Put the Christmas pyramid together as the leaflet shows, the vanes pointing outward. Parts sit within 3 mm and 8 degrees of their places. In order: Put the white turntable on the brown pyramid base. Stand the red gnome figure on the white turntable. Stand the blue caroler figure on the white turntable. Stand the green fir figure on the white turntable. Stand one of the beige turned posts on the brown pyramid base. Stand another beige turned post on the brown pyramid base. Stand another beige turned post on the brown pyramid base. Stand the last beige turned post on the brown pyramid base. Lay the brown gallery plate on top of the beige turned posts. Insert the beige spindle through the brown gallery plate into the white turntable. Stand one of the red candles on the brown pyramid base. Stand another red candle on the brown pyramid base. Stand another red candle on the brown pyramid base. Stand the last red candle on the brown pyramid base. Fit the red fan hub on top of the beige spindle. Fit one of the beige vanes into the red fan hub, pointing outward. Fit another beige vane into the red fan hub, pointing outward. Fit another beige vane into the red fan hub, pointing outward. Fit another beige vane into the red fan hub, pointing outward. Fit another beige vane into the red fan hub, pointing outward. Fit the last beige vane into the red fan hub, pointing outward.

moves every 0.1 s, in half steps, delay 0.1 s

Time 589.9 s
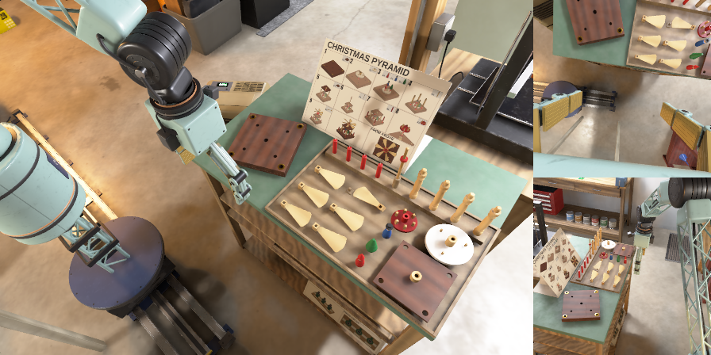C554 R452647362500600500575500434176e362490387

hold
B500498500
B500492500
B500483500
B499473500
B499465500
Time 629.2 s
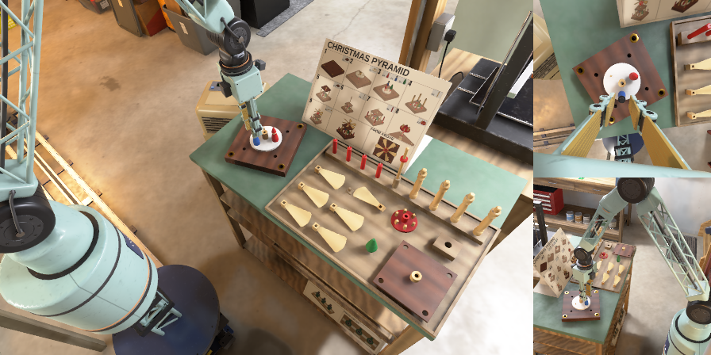C554 R465687444502600500550500413036e417504405

R498396466
R500416448498496502500
R499444432498496502500
R499472430498496502500
R499490440498496502500
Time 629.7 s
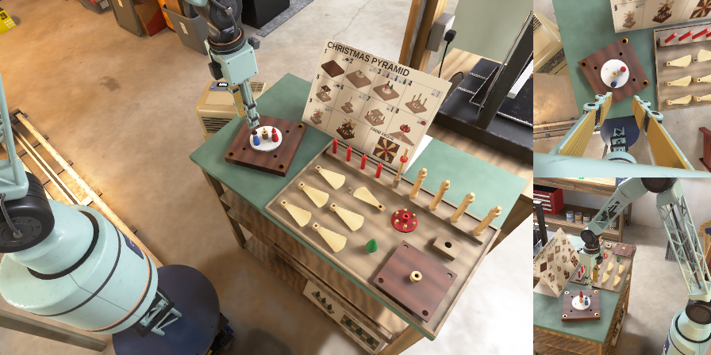C554 R465665432501600501552500415052e403491388

R508502450496496502500
R524510447496496502500
R545514438496494500500
R563516427498494500500
R574516420498494500500
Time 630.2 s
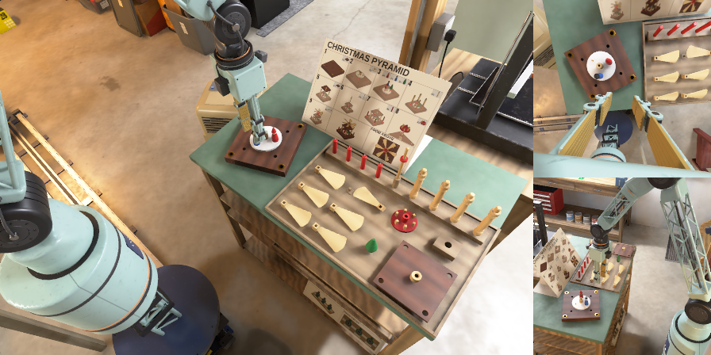C554 R473667414500600501557501418052e408490378

R578516416498492500500
R578518420498492498500
R578518422498494496500
R581518422496494496500
R581516422496492496500
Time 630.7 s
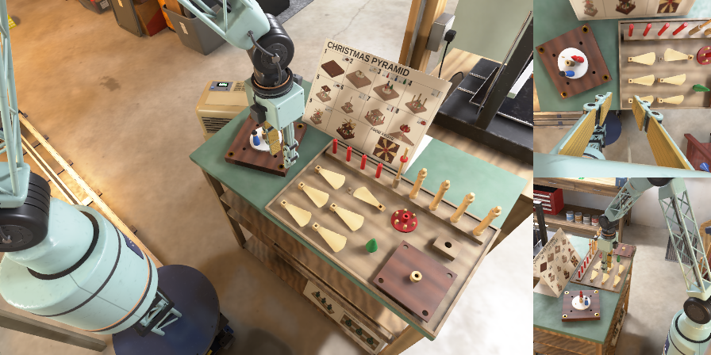C554 R492671395499600502562502421052e420495370

R583516422496492496500
R581516422496492496500
R581518424496492496500
R583518424498494496500
R583518424498494496500
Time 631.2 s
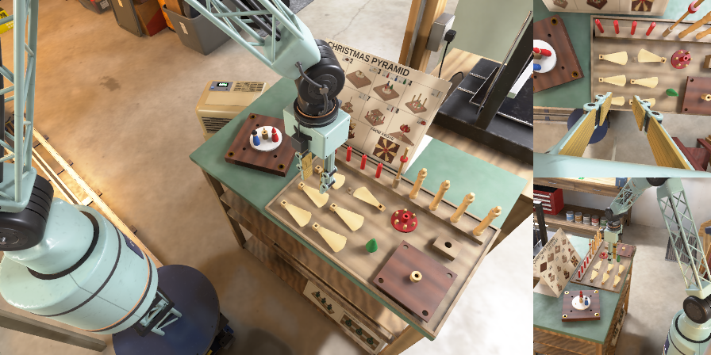C554 R513675375499600501568502426052e435502361

R583518422498492496500
R581518424496492496500
R579522424496494496500
R579530428498494496500
R575540430498494496500
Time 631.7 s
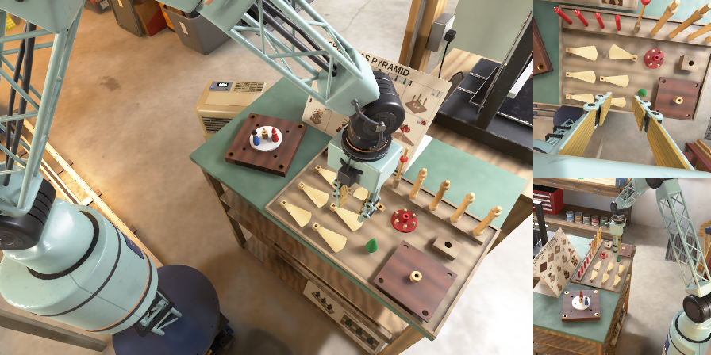C554 R535680355498600501572502431052e449513350

R561550443498494496500
R540558462
R521552481498498494500
R510538494
R502520500
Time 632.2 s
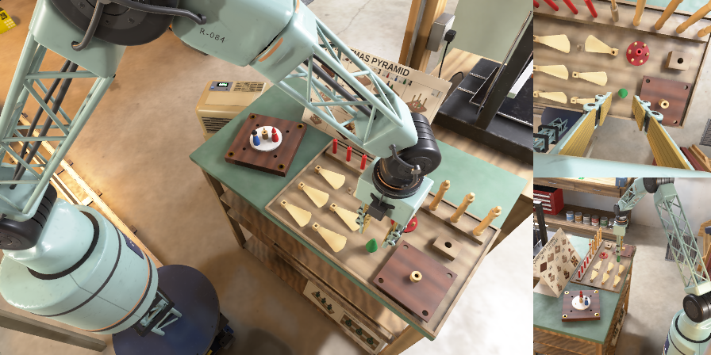C554 R547694343499600501575502434052e463526342

R500508502
hold
hold
hold
hold
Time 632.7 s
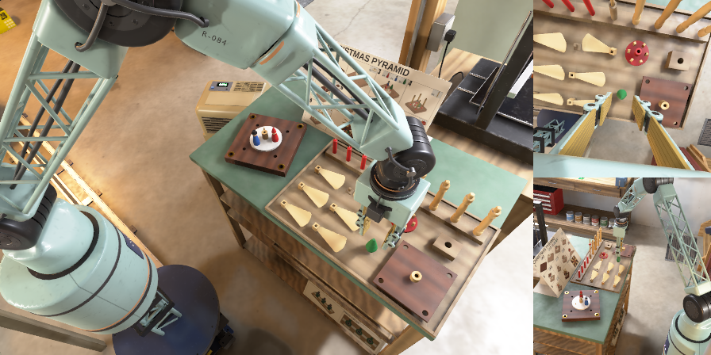C554 R547695344500600500575500434052e463526343

R498512502
R498528502
R500548502
R502560500
R500562500
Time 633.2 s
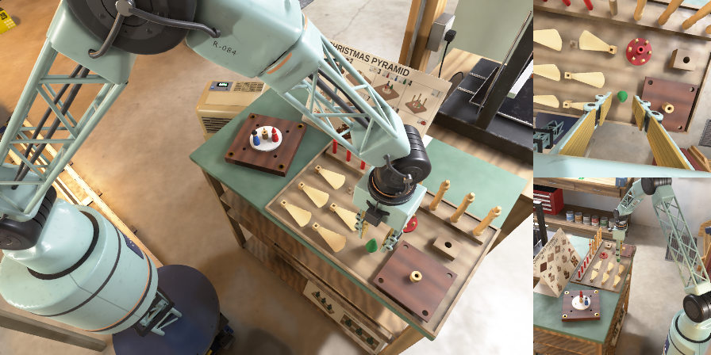C554 R546703344500600500575500434052e467531343

R500556500
R500538500
R502524500
R500508500
hold
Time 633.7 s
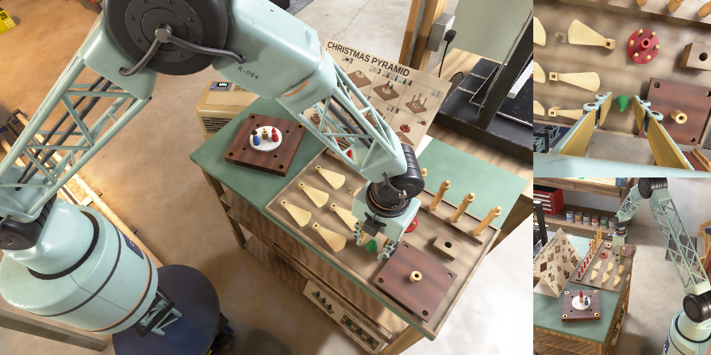C554 R547713344500600500575500433052e472537343

hold
R500500500500500500467
hold
hold
hold
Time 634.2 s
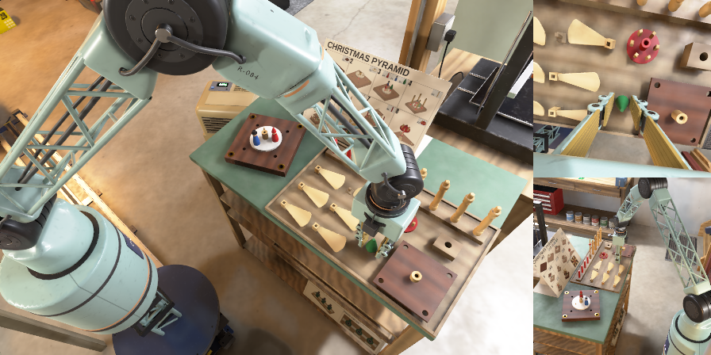C554 R547713344500600500575500433033e472537343

hold
hold
R500498500
R500486500
R496470504
R485448521500496500500
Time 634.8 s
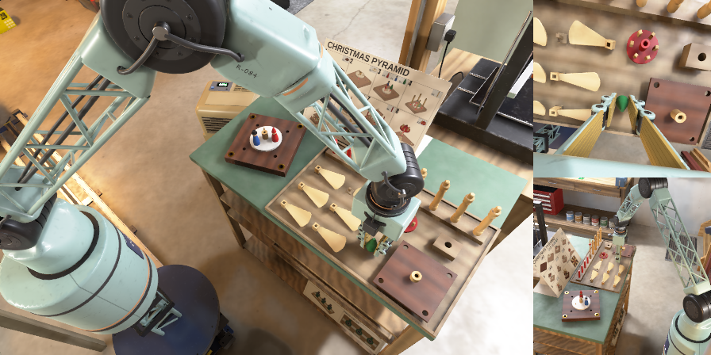C554 R546711344500600500575500433029e471536343

R472434543500492500500
R457438568498488502500
R450454584498486502500
R442470593500484504500
R438476595500484504500
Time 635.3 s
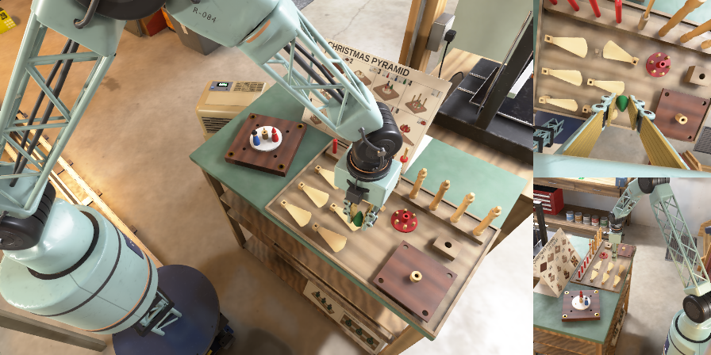C554 R535696362502600499581498442029e458521355

R438480595502484504500
R440482597502484504500
R440482597502484504500
R438484597502484504500
R438482597502482504500
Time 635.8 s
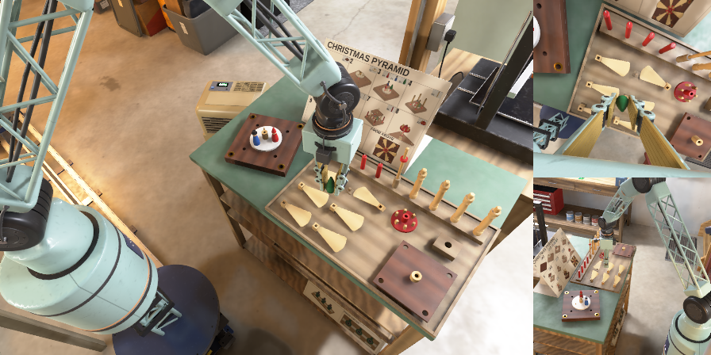C554 R519691387501600499589498455029e447514370

R438482597504482502500
R440482599504484502500
R438484597502484504500
R438484599502484504500
R438484597502484504500
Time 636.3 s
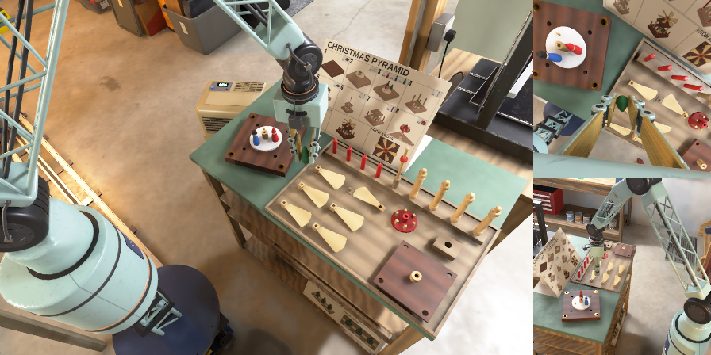C554 R505687410501600499595498468029e438509381

R438480597502484504500
R438482597502484502500
R438486599504484502500
R438488599504482502500
R440494599502482504500
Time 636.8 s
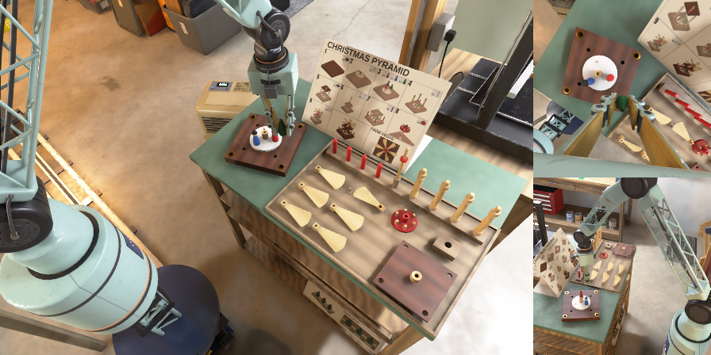C554 R488682436502600499598498482029e426506395

R440502599502484504500
R442520595504484504500
R446538585504486502500
R463554560504490502500
R478560535504494502500
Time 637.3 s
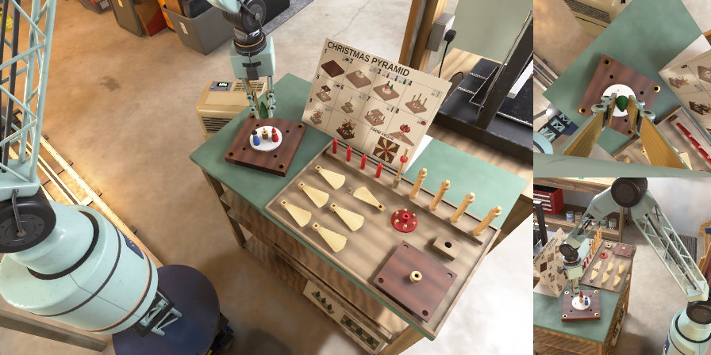C554 R473687459501600498600499496029e419508410

R491550514
R496534506
R500514500
hold
hold
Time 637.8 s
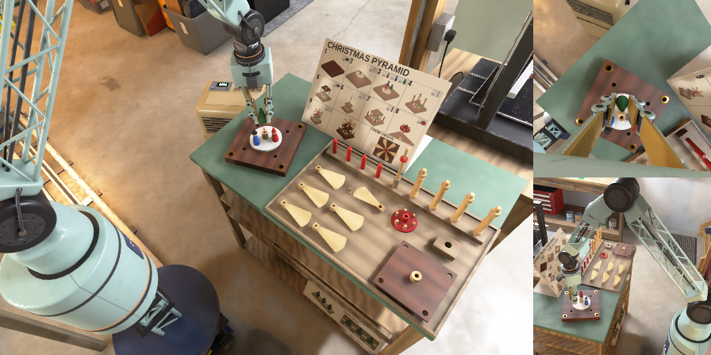C554 R472696462500600500600500498029e422514417

R500502500
R500504498
R500506496
R500508494
R500510494
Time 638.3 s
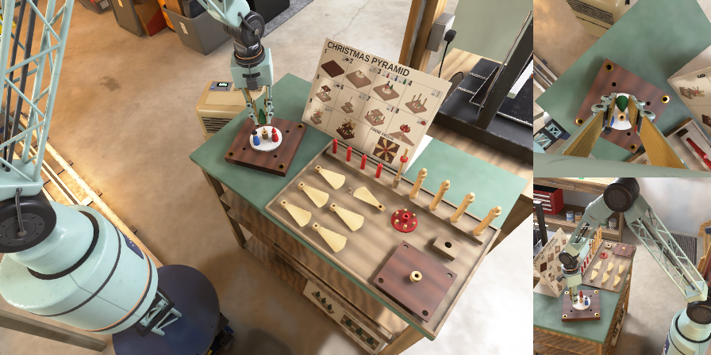C554 R472697461500600500600500498029e423515417

R500510494
R500508494
R500508494
R500508496
R500510496
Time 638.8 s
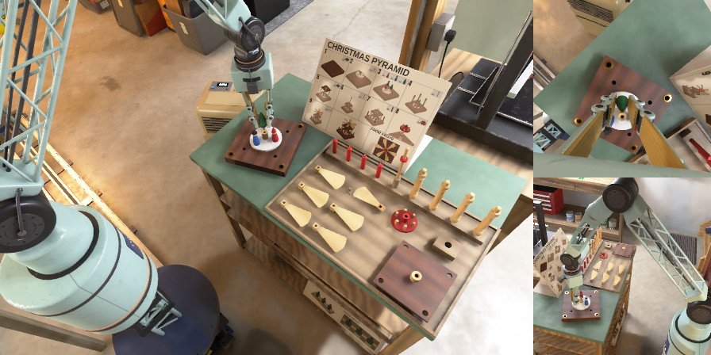C554 R472700460500600500600500498029e424516417

R500510496
R500510496500500498500
R500510498
R500510500
R500512500
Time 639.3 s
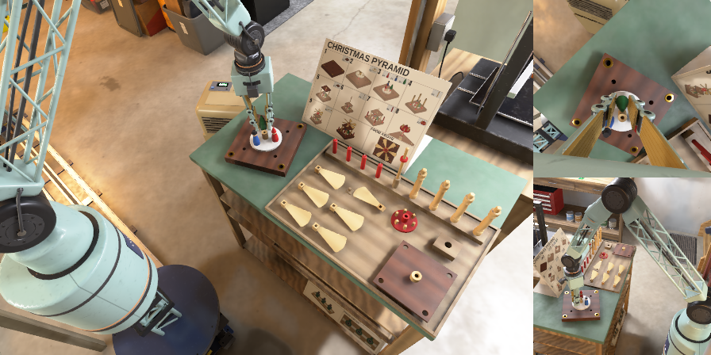C554 R471702459501600500600499498029e425517418

R500510500
R500508500
R500506500
hold
R500500500
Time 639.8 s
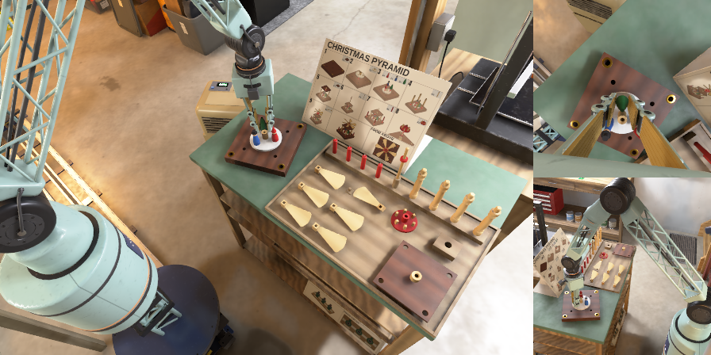C554 R472704459501600500600499498029e426518419

hold
R500500500500500500513
hold
hold
hold
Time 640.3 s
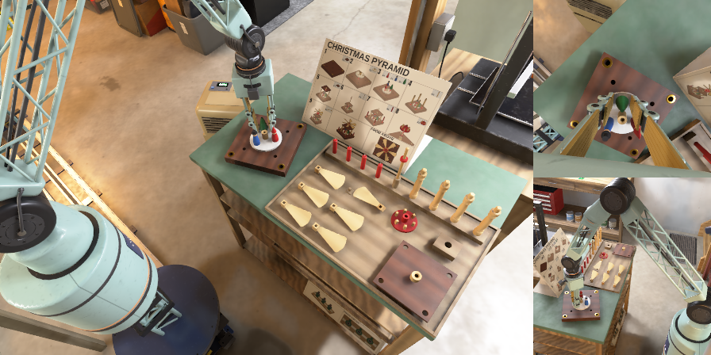C554 R472704459501600500600499498042e426518419

R500498500
R500486500
R500468500
R500438500
R502412500
R504394494
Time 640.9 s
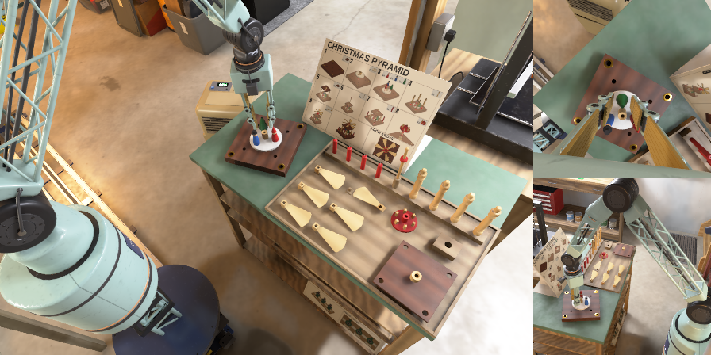C554 R472695459501600500600499498042e420511414

R511392485
R529400471
R544410454498498502500
R559428437
R567446427
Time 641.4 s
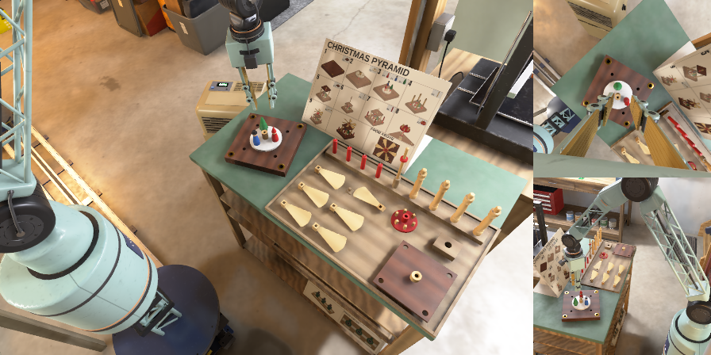C554 R477671454501600501600499499042e413500401

R573462423
R571474425498498502500
R563484435498498500500
R552492446
R540496456
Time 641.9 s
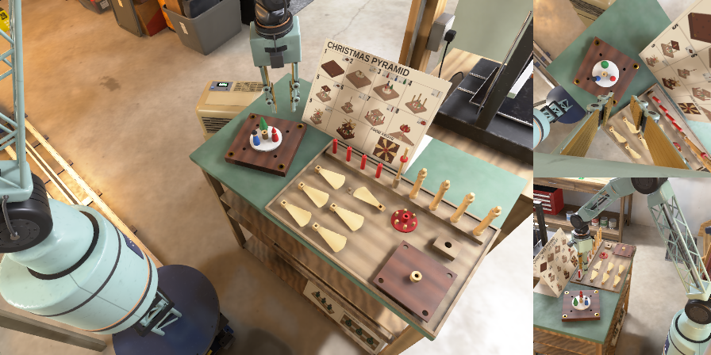C554 R495660433499600502600501500042e419498387

R538498458
R552496450498498498500
R569494437
R583492428498498498500
R589494430
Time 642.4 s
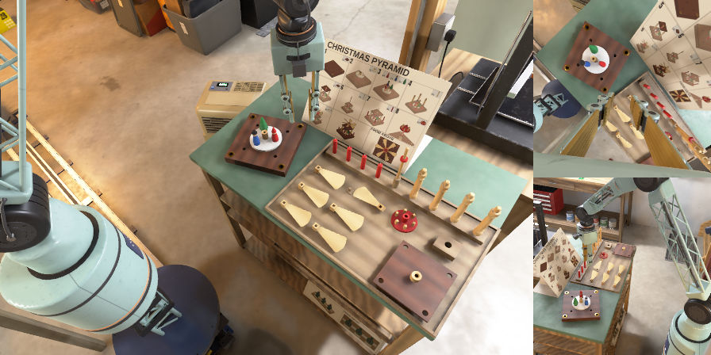C554 R508659421500600501600500501042e425500382

R593492434498498498500
R597494435
R599492441498498498500
R600494445
R594494452
